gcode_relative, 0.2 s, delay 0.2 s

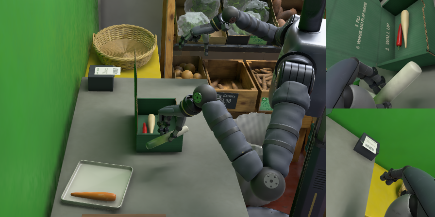R 489 -302 182, 21 4 -98, 96 20 21, 96, tips 15 -12 123, 23 106 124, 6 107 126, -10 40 66, -21 39 60. L 431 313 134, 19 24 -95, -81 59 -1, 17, tips 15 -30 124, 23 -61 125, 6 -61 125, -10 -43 56, -22 -42 51. Base. Camera 149 1449 954, 22 -82 -52, -96 -29 5

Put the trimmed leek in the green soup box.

T2 G91 G1 X16.9 Y-39.7 Z-1.8 A1.2 B-2.9 C13.3 S1.8
